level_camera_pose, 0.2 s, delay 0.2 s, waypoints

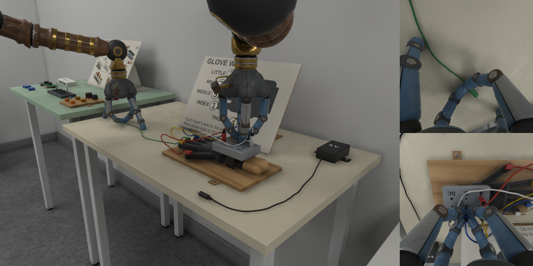R 117 280 798, 0 100 0, 4 0 100, 10, tips 0 -15 178, 14 0 179, 0 15 179, -15 0 179. L -313 365 1190, 1 100 0, -64 0 -77, 0, tips 0 8 163, 123 0 174, 1 -9 164, -127 0 171. Base. Camera 373, 0 33 94, 100 0 0
R529570450500600500504500600010t500500500i500500500m500500500r500500500 L422591547501600500436500423000t500500500i500500500m500500500r500500500 B500500500

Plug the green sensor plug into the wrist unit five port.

R529570450501600500503500600014t500497501i504500500m500501500r498500500 L428592541501600500437500423000t500494495i493500503m499510492r510500505
